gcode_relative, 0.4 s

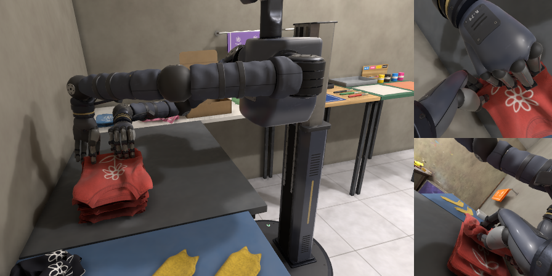R 549 49 106, -1 65 -76, -1 76 65, 3, tips 17 42 123, 23 60 127, 5 59 127, -13 51 122, -28 52 109. L 660 56 105, 7 64 -76, -6 77 64, 1, tips 18 -43 122, 20 -61 126, 5 -58 125, -13 -52 121, -28 -54 109. Base. Camera 484 847 457, -21 -90 -38, -97 25 -5

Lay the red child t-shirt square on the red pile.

T1 G91 G1 X0.1 Y-1.6 Z-2.3 A0.0 B0.0 C0.0 S0.0
T2 G91 G1 X0.5 Y-1.3 Z-2.8 A0.0 B0.0 C0.0 S0.0
